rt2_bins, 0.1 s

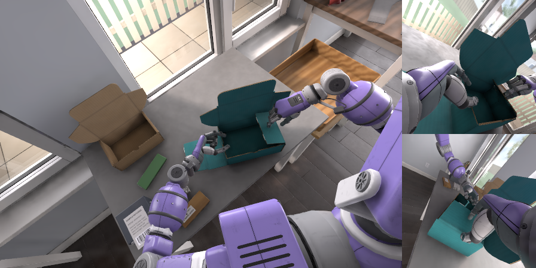R 440 -41 105, 0 29 -96, 1 96 29, 24, tips 15 19 124, 15 74 125, 6 43 74, -10 40 66. L 444 157 72, -3 -97 -24, -100 3 1, 20, tips 19 -22 124, 18 -71 125, 6 -44 67, -10 -40 59. Base. Camera 129 220 795, 46 2 -89, -23 -96 -14

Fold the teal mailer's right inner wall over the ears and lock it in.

0 127 131 121 123 128 127 189 128 128 128 128 128 128 128 128 128 128 128 128 128 128 128 128 128 128 171 128 129 128 128 127 128 128 128 129 128 128 129 128 128 128
